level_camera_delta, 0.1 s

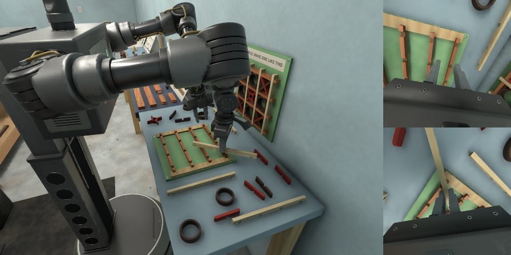R 105 501 604, 0 100 0, -36 0 -93, 9. L 31 461 768, 13 99 4, 94 -14 32, 32. Base. Camera 563, -2 55 83, 100 3 0

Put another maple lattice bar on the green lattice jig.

R452500517501466501491 L542498550502500492500 B500500500
